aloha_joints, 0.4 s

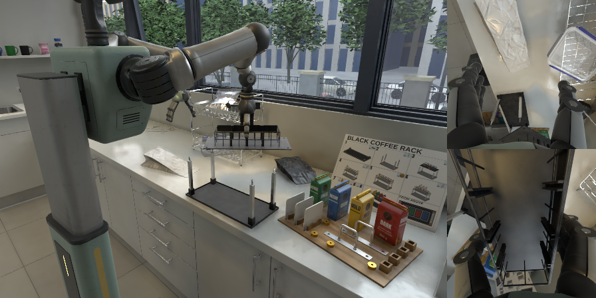R joints 111 23 -120 83 -70 22 114, 610 -169 298, 0 0 -100, 82 57 0, 112, tips 0 -66 145, 23 64 147, 0 64 147, -23 64 147. L joints 114 32 -127 83 -70 23 -58, 612 266 303, 0 0 -100, 96 -29 0, 126, tips 0 76 145, 23 -74 147, 0 -74 147, -23 -74 147. Torso joints 864. Base. Camera -410 -877 661, 72 60 -34, 63 -77 -2
[1.996, 0.555, -2.209, 1.445, -1.215, 0.402, -1.019, 1.00, 0.000, 0.076, 0.145, 0.023, -0.074, 0.147, 0.000, -0.074, 0.147, -0.023, -0.074, 0.147, 1.935, 0.402, -2.103, 1.442, -1.224, 0.377, 1.985, 0.89, 0.000, -0.066, 0.145, 0.023, 0.064, 0.147, 0.000, 0.064, 0.147, -0.023, 0.064, 0.147, 0.864, 0.000, 0.000, 0.000]

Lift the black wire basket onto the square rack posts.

[1.995, 0.556, -2.209, 1.447, -1.213, 0.400, -1.018, 1.00, 0.000, 0.076, 0.145, 0.023, -0.074, 0.147, 0.000, -0.074, 0.147, -0.023, -0.074, 0.147, 1.971, 0.458, -2.109, 1.582, -1.209, 0.352, 1.705, 0.77, 0.000, -0.044, 0.148, 0.023, 0.050, 0.149, 0.000, 0.049, 0.149, -0.023, 0.049, 0.149, 0.865, 0.000, 0.000, 0.000]
